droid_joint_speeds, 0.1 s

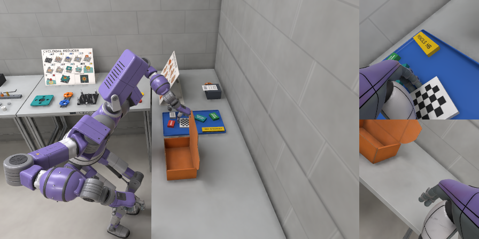R joints 90 120 -59 124 122 -49 -31, 349 -403 152, 0 0 -100, 87 50 0, 96, tips 15 -12 123, 24 106 124, 6 106 126, -10 40 66. L joints 61 104 -55 133 40 -45 76, 403 393 18, 1 0 -100, -96 -27 -1, 70, tips 15 -4 124, 24 -89 125, 6 -89 125, -10 -41 58. Torso joints 329. Base. Camera 700 -898 1093, -20 76 -62, 97 26 0

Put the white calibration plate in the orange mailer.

[0.01, 0.01, -0.01, 0.00, 0.01, 0.00, -0.01, 0.00, 0.000, 0.000, 0.000, 0.000, 0.000, 0.000, 0.000, 0.000, 0.000, 0.000, 0.000, 0.000, 0.01, 0.02, 0.03, 0.04, 0.03, -0.03, 0.00, 0.42, 0.000, 0.000, 0.000, 0.000, 0.000, 0.000, 0.000, 0.000, 0.000, 0.000, 0.000, 0.000, 0.000, 0.000, 0.000, 0.00]
